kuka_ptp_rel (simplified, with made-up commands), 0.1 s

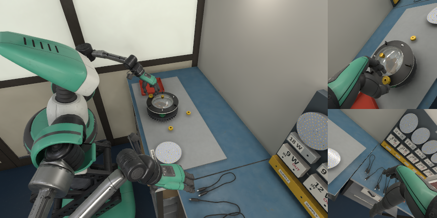R joints 112 110 -69 132 -87 79 -157, 387 -391 1017, 0 0 -100, 100 0 0, 96, tips 15 -12 123, 21 106 124, 4 106 125, -13 107 122, -28 104 102. L joints 139 84 -120 133 79 -60 29, 457 235 915, -1 2 -100, -92 39 2, 31, tips 15 -24 124, 24 -70 126, 7 -70 126, -10 -41 64, -22 -39 59. Torso joints 167. Base. Camera 296 -664 1605, 19 72 -67, 96 -27 -1

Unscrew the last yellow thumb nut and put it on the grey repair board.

L: PTP_REL {A1 -1.39, A2 -1.13, A3 0.89, A4 -3.80, A5 9.50, A6 0.37, A7 -16.04}
L: GRIP(30.9)
L: SET_ring({ring_x 0.1, ring_y 1.6, ring_z 1.2})
